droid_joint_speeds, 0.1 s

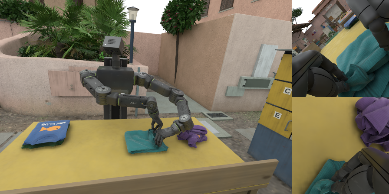R joints 81 -21 -91 58 82 -69 -6, 435 249 825, -3 -31 -95, 7 95 -31, 0, tips 12 32 104, 19 43 106, 3 40 106, -11 38 102, -23 40 92. L joints 67 53 -75 70 136 -69 -88, 564 240 824, 2 -34 -94, -5 94 -35, 0, tips 14 -37 104, 18 -47 107, 3 -41 105, -11 -38 102, -23 -40 92. Torso joints 632. Base. Camera 1211 4 1329, -92 21 -32, 19 98 7

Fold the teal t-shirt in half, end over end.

[-0.07, 0.06, 0.03, 0.07, -0.05, 0.18, 0.00, 1.00, 0.000, 0.000, 0.000, 0.000, 0.000, 0.000, 0.000, 0.000, 0.000, 0.000, 0.000, 0.000, 0.000, 0.000, 0.000, 0.04, -0.01, -0.04, 0.01, -0.11, 0.04, 0.03, 1.00, 0.000, 0.000, 0.000, 0.000, 0.000, 0.000, 0.000, 0.000, 0.000, 0.000, 0.000, 0.000, 0.000, 0.000, 0.000, 0.000, 0.000, 0.000, 0.00]
